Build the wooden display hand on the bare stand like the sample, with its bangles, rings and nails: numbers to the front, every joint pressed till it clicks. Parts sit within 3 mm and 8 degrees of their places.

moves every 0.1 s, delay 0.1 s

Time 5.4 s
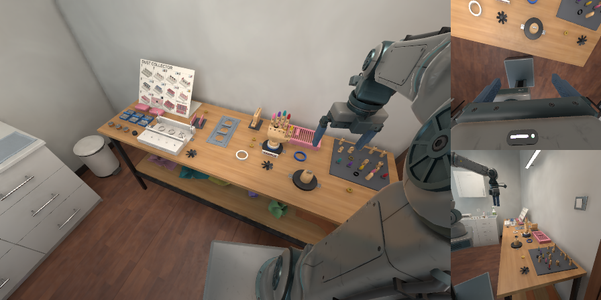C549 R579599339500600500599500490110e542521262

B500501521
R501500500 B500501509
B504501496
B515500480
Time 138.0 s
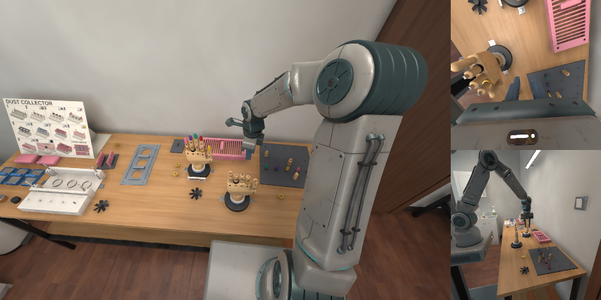C549 R525650374501600503531497595025e546535308

R528523535500512500500
R528523534500512500500
R528524534500512501500
R528524535500512501500
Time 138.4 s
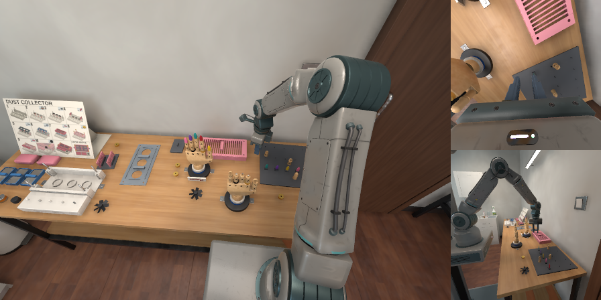C549 R537660389501600501548498588025e550545322

R528525534500512500500
R526527533500512500500
R523528529501512500500
R518527522501511501500
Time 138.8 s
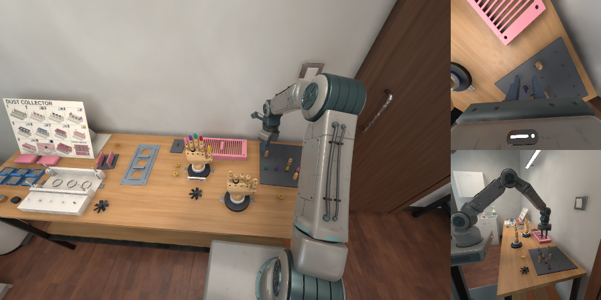C549 R549671404501600500563499578025e555559334

R512523515501508501500
R506517508500506500500
R502511503500504500500
hold
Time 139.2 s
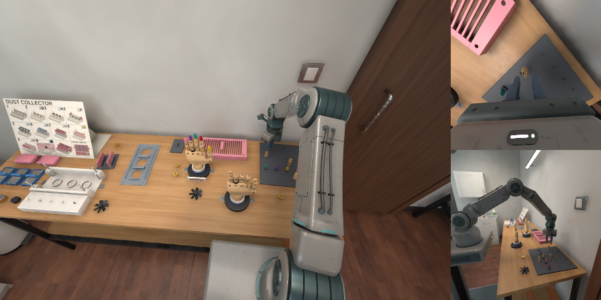C549 R555682411500600500573500568025e557570340

hold
hold
R500500500
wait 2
R500508500500502500500
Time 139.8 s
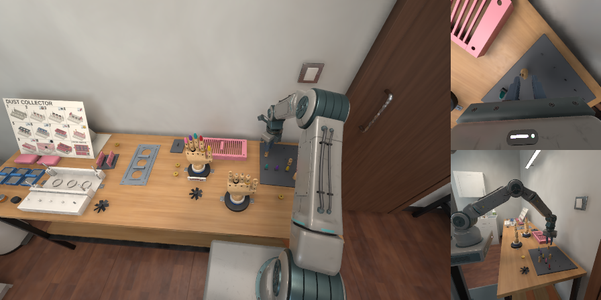C549 R555683411499600501574500567025e558570341

R500515500500504500500
R500515500
R500510500500501500500
R500504500
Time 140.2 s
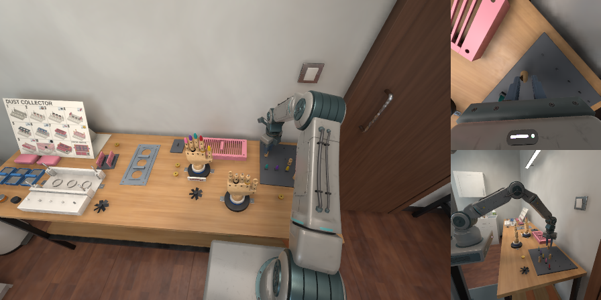C549 R555688411499600501576500565025e557573342

hold
R500500500
hold
R500500500500500500475
hold
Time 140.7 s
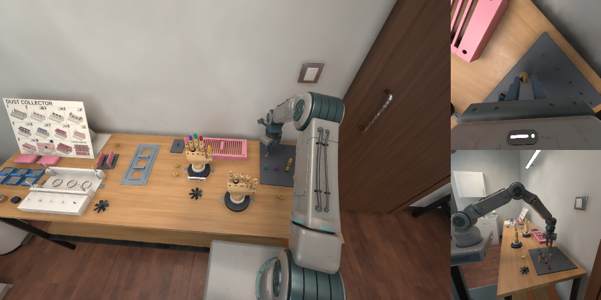C549 R555689411499600501576500564025e557574343

hold
hold
hold
R500495500
R500490500
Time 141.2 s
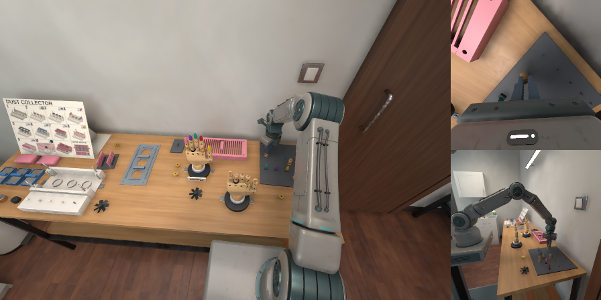C549 R555689411500600501576500564009e557574343

R500488500
R500489499
R500494499
R500498500
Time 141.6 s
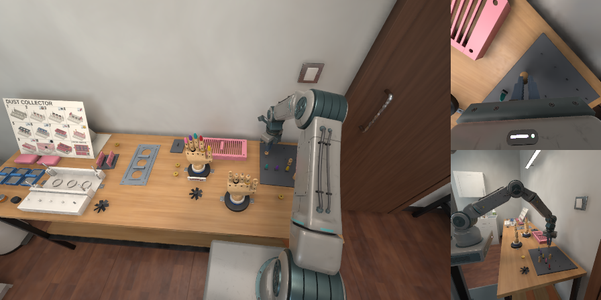C549 R555684411500600501576500564009e557571342

hold
hold
hold
R499491498500499500500
R496481494500497500500
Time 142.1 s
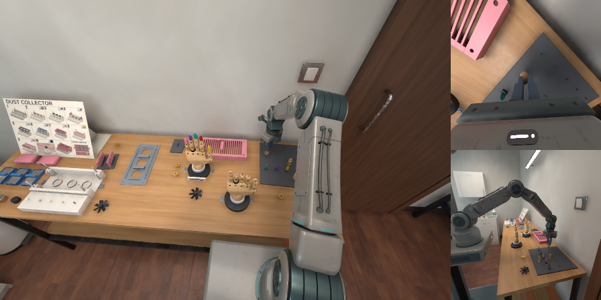C549 R555684411499600501576500564009e557571341

R490471486500494499500
R484467478500492499500
R479466470500490499500
R476467465500488500500
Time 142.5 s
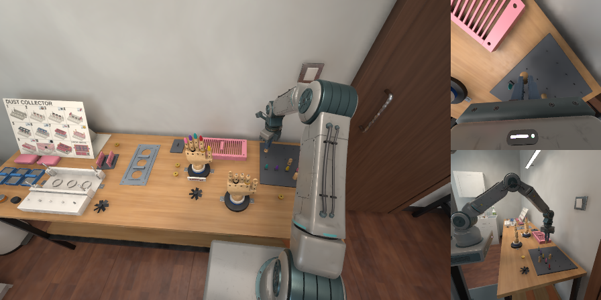C549 R551673406500600501571499570009e555561335

R473469463499488500500
R473471462499488499500
R473472462500487499500
R473472462500487499500
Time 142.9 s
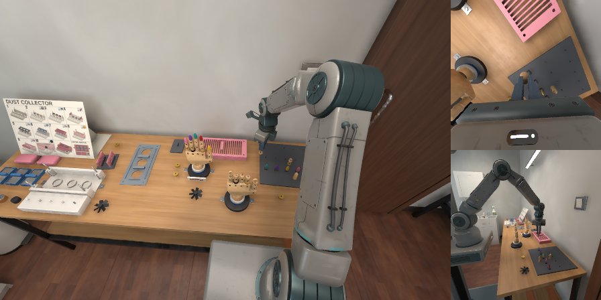C549 R540659390501600501557498582009e550545322

R472472462499487499500
R472472462499487500500
R473472462500488500500
R473472462500488499500
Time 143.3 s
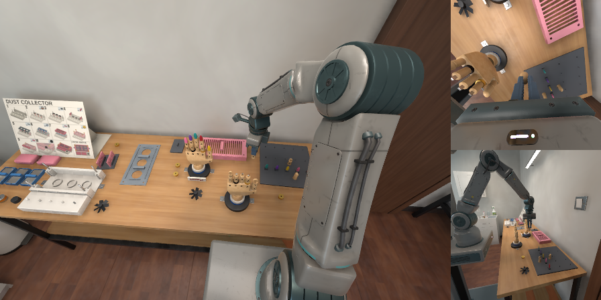C549 R528647373502600502540497592009e546533306

R472473462500487499500
R472475462500487500500
R475482465500488500500
R479490471500490500500
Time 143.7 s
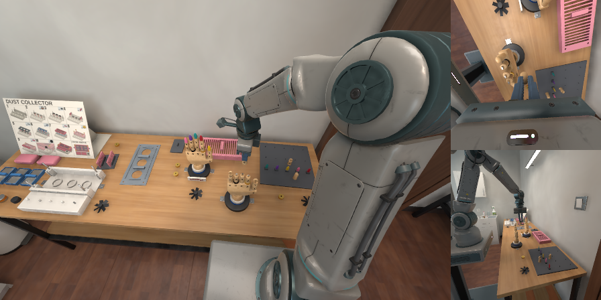C549 R516635356503600504521496598009e541525288

R486501481499493500500
R492508490499495500500
R497507497500497500500
hold
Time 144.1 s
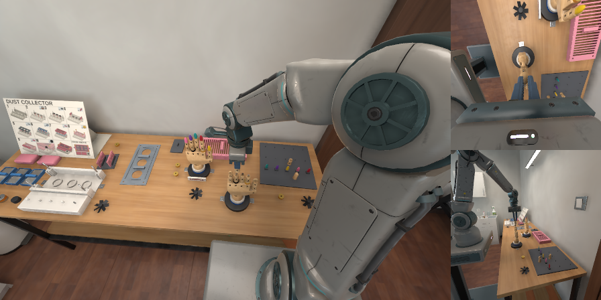C549 R509634347503600504510496599009e538524281

hold
hold
hold
R500506500
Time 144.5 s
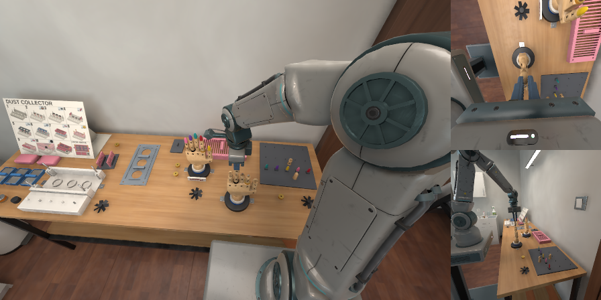C549 R509635347503600504509496600009e538524281

R500511500
R500511500
R500507500
hold
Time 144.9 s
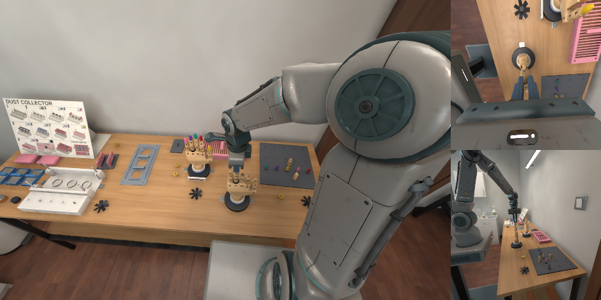C549 R509639347503600504509496600009e538524284

R500501500
hold
hold
R500504500
R500509500
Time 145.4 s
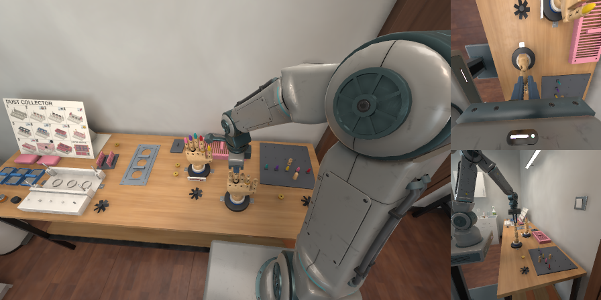C549 R509639347503600504509496600009e538524285

R500512500
R500514499
hold
R500514499
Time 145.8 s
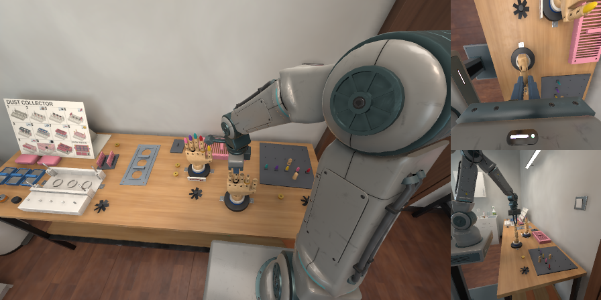C548 R509641348503600505509495599009e538525287

hold
hold
R500506500
R500500500
R500499500
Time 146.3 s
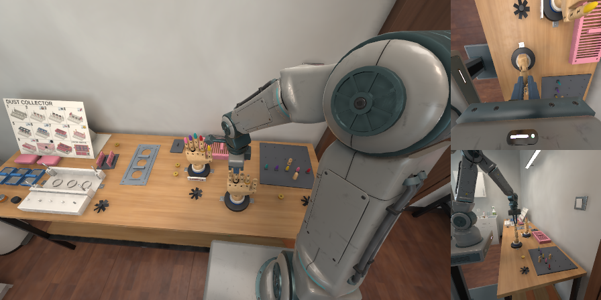C549 R509641347503600504509496600009e538525286

hold
hold
R500498500500500500516
hold
R500499499
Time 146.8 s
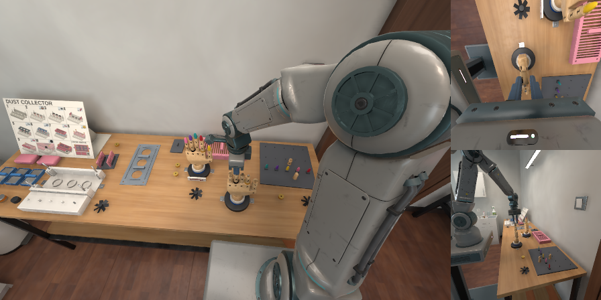C549 R509640347503600504509496600025e538525285

hold
R500495500
R500486500
R508483505
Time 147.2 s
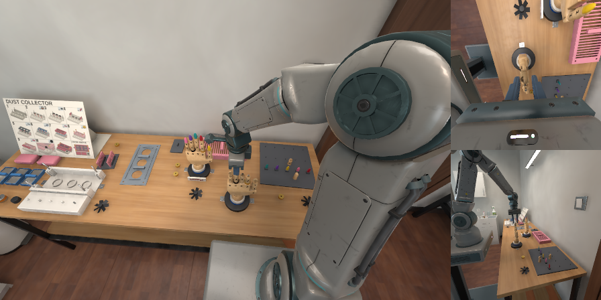C549 R509639347503600504509496600025e538524285

R522487515500501500500
R534498523500502500500
R540511527499503500500
R541520527499504500500
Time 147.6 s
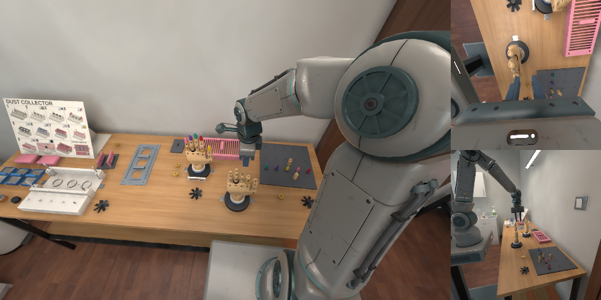C549 R519635354503600504511496599025e540524284

R541524528500505501500
R541525527500506501500
R541525527500506500500
R540525527500506500500
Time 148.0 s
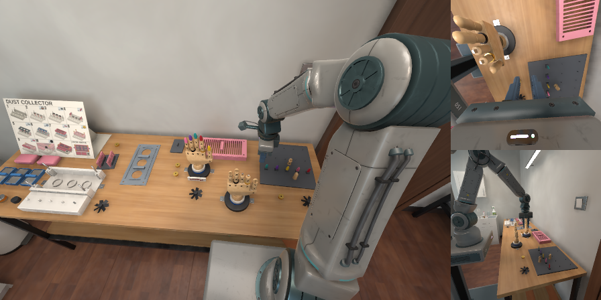C549 R537646366502600503519497598025e548529297

R540525527500506500500
R540525527500506500500
R540525527500505501500
R540525527500505501500
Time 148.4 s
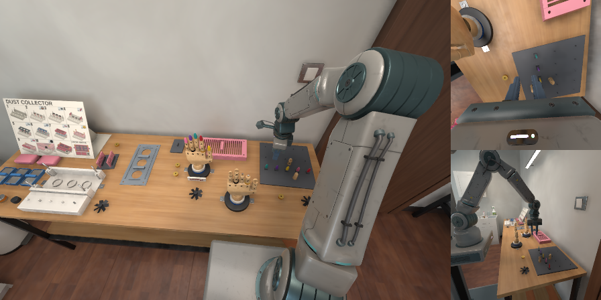C549 R555657378502600502527498596025e556538311

R540525526500506500500
R539527526500506500500
R538529526500506500500
R534529523500506500500
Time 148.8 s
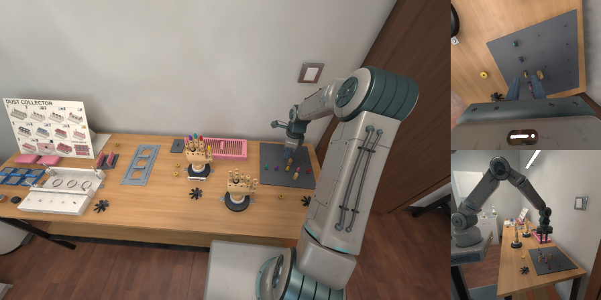C549 R572668390501600501535499594025e566550322

R526528518501505501500
R517524512501504501500
R510519506
R504512503500501499500
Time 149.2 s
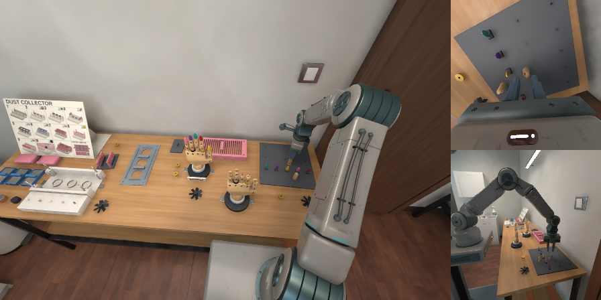C549 R583680397499600501542500591025e573562330

hold
hold
hold
hold
hold
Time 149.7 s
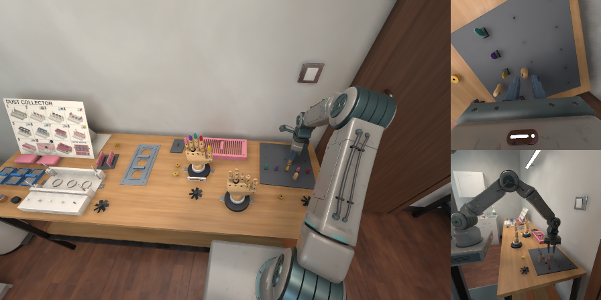C549 R583682397500600501542499591025e574564332

R500508500
R500515500
R500515500
R500510500
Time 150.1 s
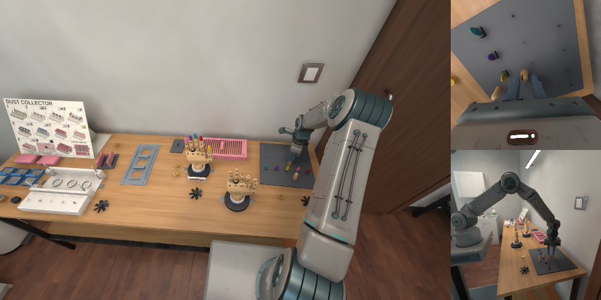C549 R583686397500600501542499591025e574566333

R500505500
hold
hold
hold
R500500500500501500476
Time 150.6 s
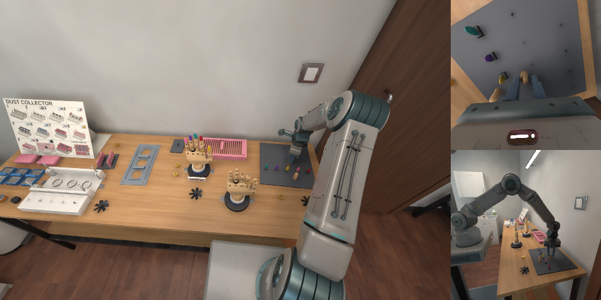C549 R583688397500600501542499591025e574568334

hold
hold
hold
R500497500
R500492500
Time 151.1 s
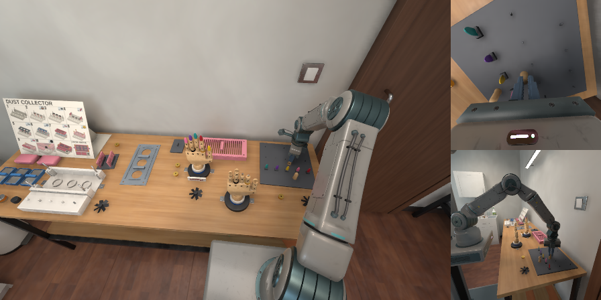C549 R583688397500600501543499590009e574568334

R500489500
R500489499
R500492499
R500496500
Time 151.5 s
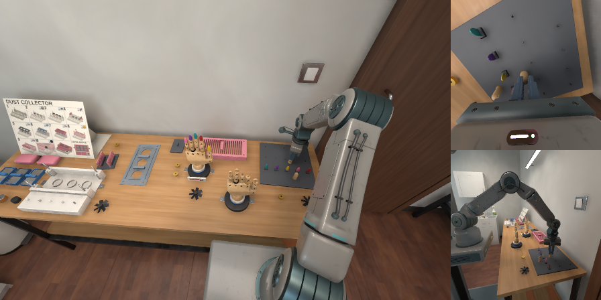C549 R583684397500600501543499590009e574566333

hold
hold
hold
hold
R498491499500499500500
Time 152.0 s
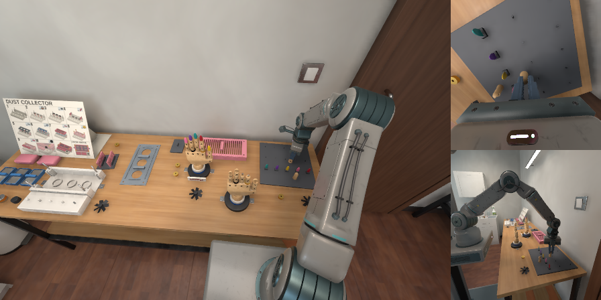C549 R583683397500600501543499590009e574565332

R495482496500498500500
R488474490500497500500
R482470485500497500500
R475469480500496500500
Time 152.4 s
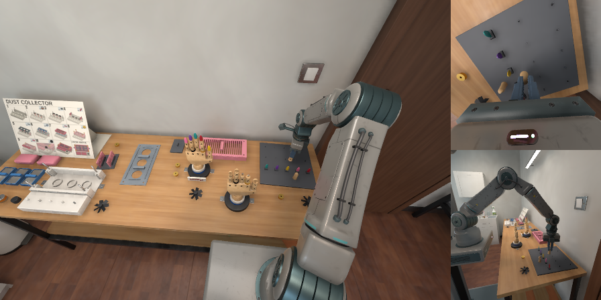C549 R581676395500600501541499591009e572560329

R470470476501494500500
R468472474501494499500
R468474473500494499500
R467475473499494500500
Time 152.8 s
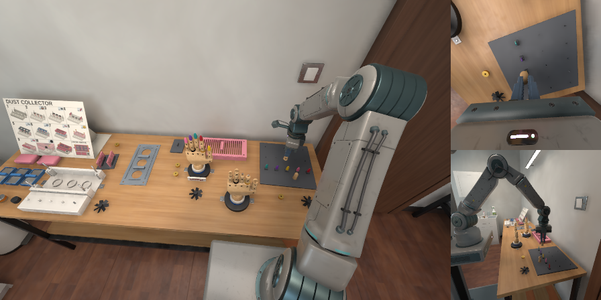C549 R568663386501600503533497594009e565546318

R467476473500495500500
R467476473500495500500
R466475473500494500500
R467475473500494500500
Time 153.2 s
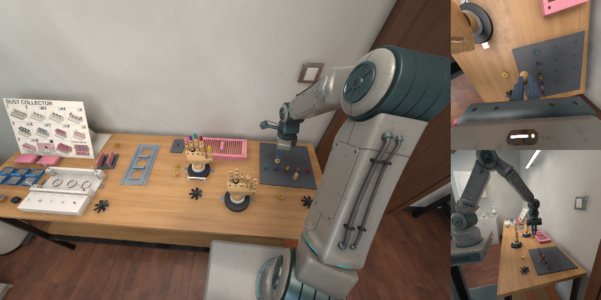C549 R554652374502600503525497597009e557535306

R467476473500494500500
R467476473500494499500
R467476473500495499500
R466476473500495500500
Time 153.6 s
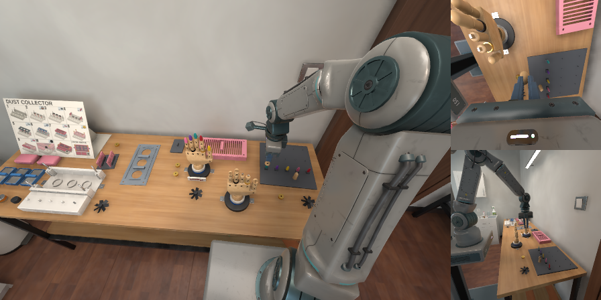C549 R539642362502600504516496599009e548527292

R466479473500494500500
R470486476500494500500
R474494480500495500500
R483503487500497500500
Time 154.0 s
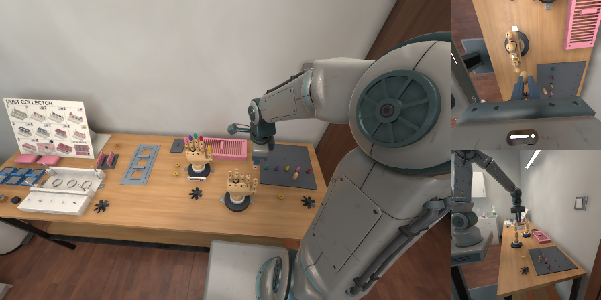C549 R525633350503600505508495600009e541523278

R492508493500498500500
R498507498
R499502500
hold
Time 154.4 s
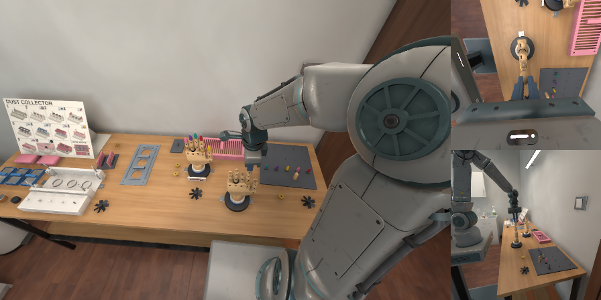C549 R520635346503600505504495600009e540523277

hold
hold
R501506500
R500511500
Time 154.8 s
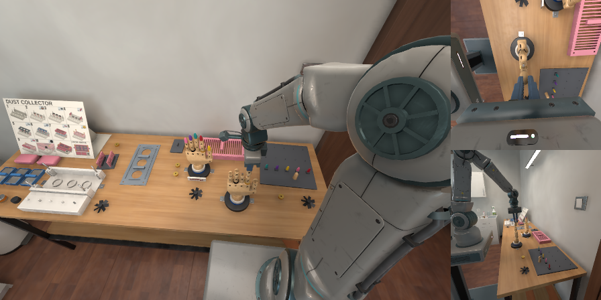C549 R520635346503600505504495600009e540523277

R500510500
R500507500
hold
R500501500
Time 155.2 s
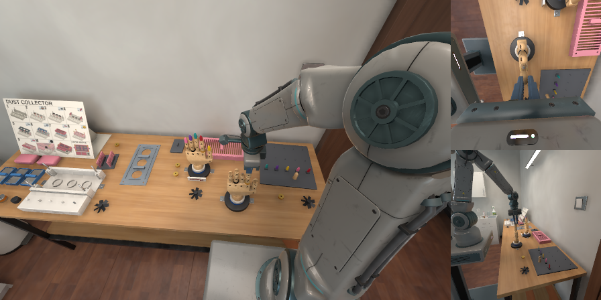C549 R520639346503600505505495600009e540523280

hold
hold
R500505500
R500509500
R500511500
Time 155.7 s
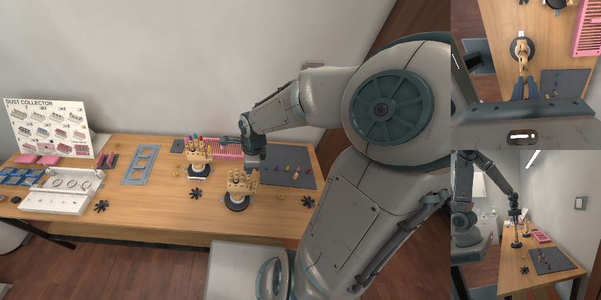C549 R520640346503600505505495600009e541523281

R500514500
hold
hold
R500507499
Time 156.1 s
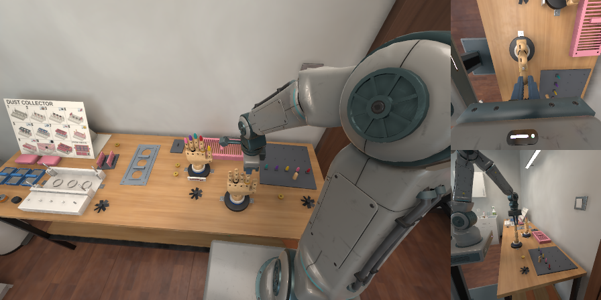C548 R520641347503600505504494600009e541524283

R500500500
R500499500
hold
hold
R500499500500500500516
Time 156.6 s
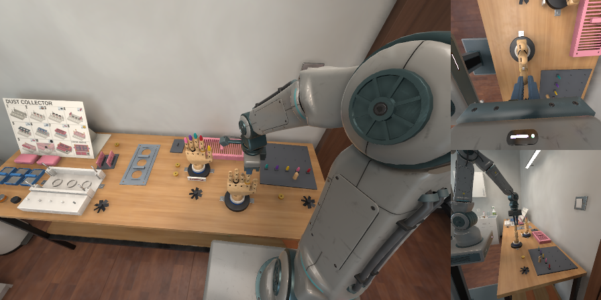C549 R520640346503600505505495600009e541523281

hold
hold
hold
R500495500
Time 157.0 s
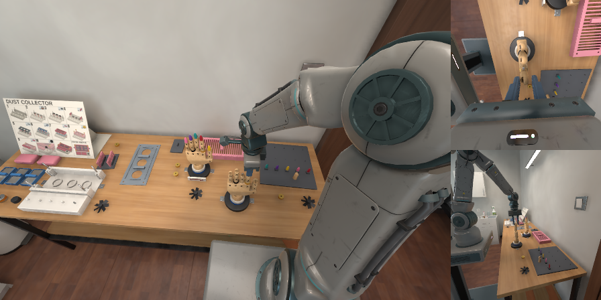C549 R520640346503600505505495600025e541523281

R500486500
R508483503500501500500
R521487509500504500500
R533499514500508501500
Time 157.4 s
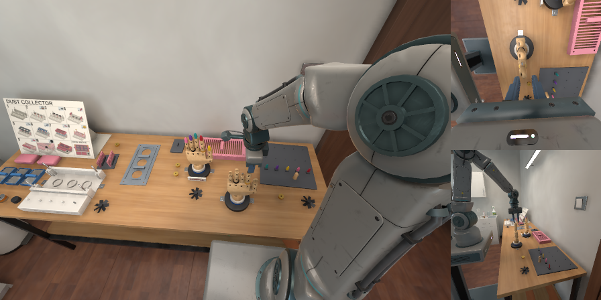C549 R523635347503600505506495600025e540523278

R539514517500513501500
R541524518499518500500
R540528518499522500500
R540528517500524500500
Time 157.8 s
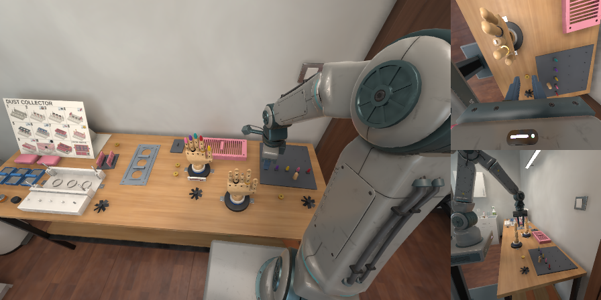C549 R539641355503600503528496596025e545525285

R540528516500525500500
R539528517500525501500e522516531
R539528517500525501500
R540528517500525501500
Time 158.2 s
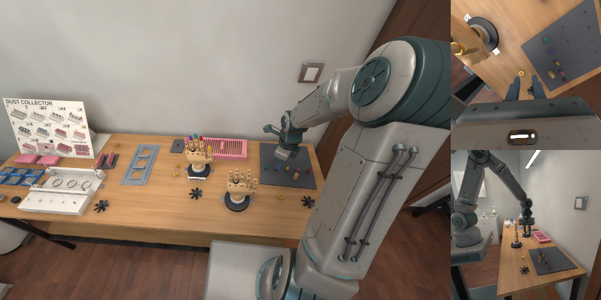C549 R557654362502600502561497579025e554531299

R539528517500524500500
R538529517500524500500
R537531517500524501500
R533531514500523501500
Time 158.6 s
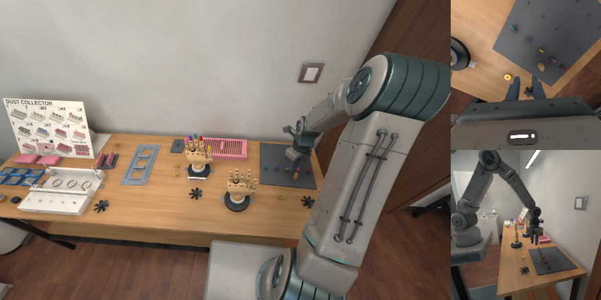C549 R574667370501600500586499551025e562540311

R525530511501522500500
R516525507501518500500
R508519503500512500500
R504511501500507500500
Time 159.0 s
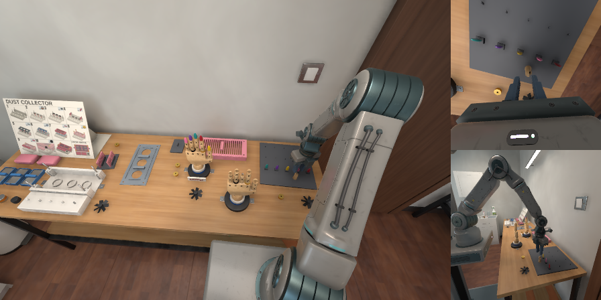C549 R584679374500600500597500523025e568550321

R501505500
R499500500501501500500
hold
hold
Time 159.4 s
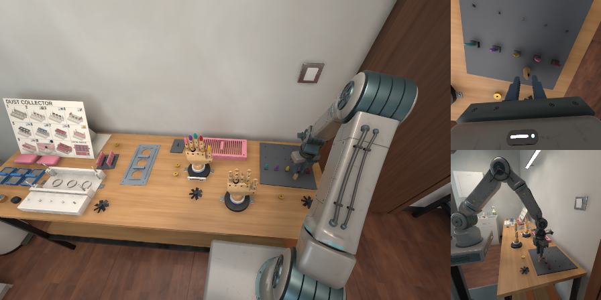C549 R584681374500600501598500519025e569552323

R500500500
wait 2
R500508500
R500515500
R500515501
R500510500
